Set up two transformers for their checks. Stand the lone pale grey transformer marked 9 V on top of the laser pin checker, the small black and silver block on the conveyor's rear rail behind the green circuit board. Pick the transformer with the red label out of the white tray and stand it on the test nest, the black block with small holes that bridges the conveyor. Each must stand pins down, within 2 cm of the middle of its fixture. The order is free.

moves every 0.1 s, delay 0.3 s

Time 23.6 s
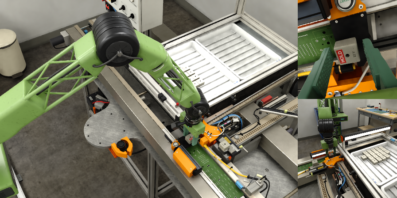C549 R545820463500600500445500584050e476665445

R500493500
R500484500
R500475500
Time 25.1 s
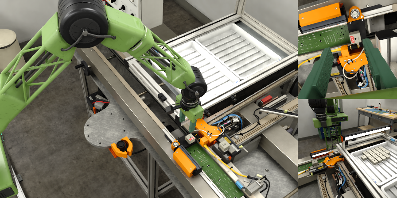C549 R538783454500600500445500584050e457640436

hold
hold
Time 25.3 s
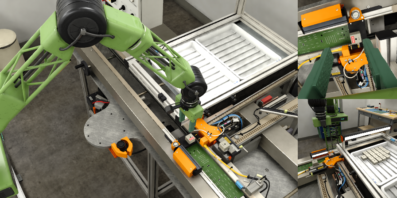C549 R538782453500600500445500584050e456639436

hold
hold
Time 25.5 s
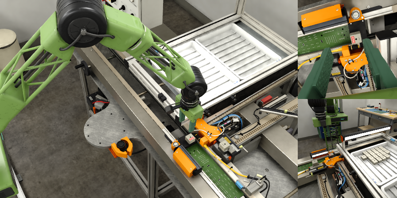C549 R538782453500600500445500584050e456639436

hold
hold
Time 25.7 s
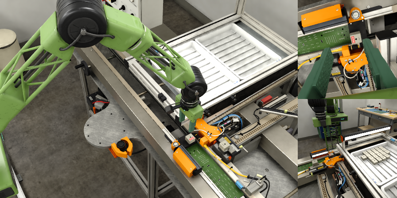C549 R538782453500600500445500584050e456639436

hold
hold
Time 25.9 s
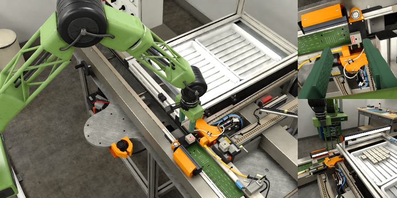C549 R538782453500600500445500584050e456639436

hold
hold
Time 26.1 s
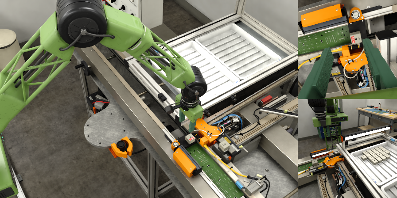C549 R538782453500600500445500584050e456639436

done
